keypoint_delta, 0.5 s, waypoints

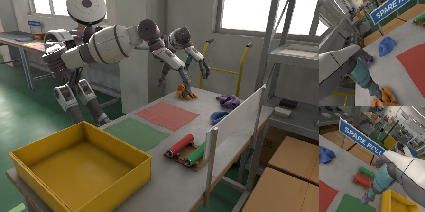R 62 341 923, 0 100 0, 78 0 -63, 119, tips 21 -14 152, 30 130 154, 6 130 155. L 223 423 1389, -1 100 0, -83 -1 57, 119, tips 22 14 152, 30 -130 154, 6 -130 154. Base. Camera 1465, 0 42 91, 100 -1 0

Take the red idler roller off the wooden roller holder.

R504514492504500497496500503t500506501i500494501m500494500 L499500500501500501500499499 B500500500
